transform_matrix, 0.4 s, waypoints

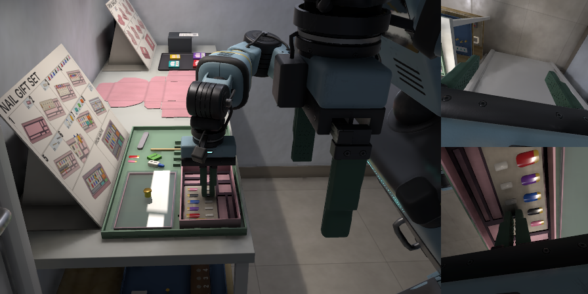R 475 -188 27, 0 0 -100, 100 1 0, 5. L 387 261 332, 0 0 -100, 0 100 0, 110. Base. Camera 494 582 536, -5 -88 -46, -100 5 2
right matrix: -0.008 1.000 0.000 0.475 1.000 0.008 0.003 -0.188 0.003 0.001 -1.000 0.027; gripper: 0.005
left matrix: -1.000 0.000 0.001 0.387 0.000 1.000 0.000 0.261 -0.001 0.000 -1.000 0.332; gripper: 0.110
base: 0.000 0.000 0.000

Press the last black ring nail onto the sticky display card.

right matrix: -0.009 1.000 0.000 0.478 1.000 0.009 0.003 -0.191 0.003 0.000 -1.000 0.035; gripper: 0.008
